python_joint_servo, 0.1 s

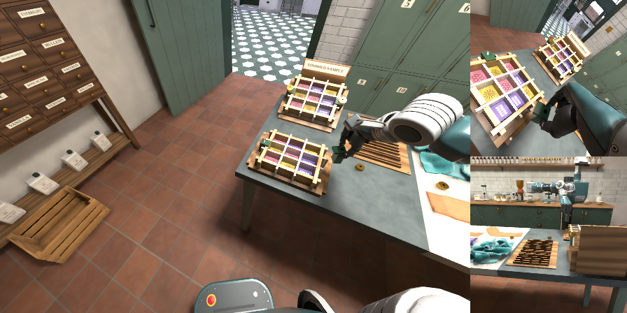R joints 80 96 -78 125 67 -65 46, 438 -377 158, -1 0 -100, 98 -20 -1, 12, tips 15 27 124, 15 63 125, 7 44 68, -10 40 61, -20 36 58. Torso joints 640. Base. Camera 127 -13 555, 63 -6 -78, -10 -99 0
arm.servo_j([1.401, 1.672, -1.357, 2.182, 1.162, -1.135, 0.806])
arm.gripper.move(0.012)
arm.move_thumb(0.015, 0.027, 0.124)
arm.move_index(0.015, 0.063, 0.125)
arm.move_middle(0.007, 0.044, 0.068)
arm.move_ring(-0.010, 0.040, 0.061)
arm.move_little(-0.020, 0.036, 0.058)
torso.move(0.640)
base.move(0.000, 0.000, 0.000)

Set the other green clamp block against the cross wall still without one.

arm.servo_j([1.393, 1.604, -1.347, 2.200, 1.048, -1.264, 1.047])
arm.gripper.move(0.000)
arm.move_thumb(0.017, 0.051, 0.117)
arm.move_index(0.019, 0.040, 0.117)
arm.move_ring(-0.010, 0.040, 0.060)
arm.move_little(-0.019, 0.036, 0.058)
